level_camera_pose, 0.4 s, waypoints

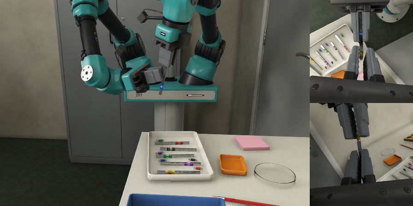R 13 152 793, 84 -22 -49, -46 20 -87, 6. L 36 106 771, -16 94 30, 63 -13 76, 12. Camera 347, 0 29 96, 100 0 0
R503538448584478451454520413006 L509527443484594530563487576012

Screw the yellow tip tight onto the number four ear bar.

R503538448584478451454520413000 L509526443484594530560486579006
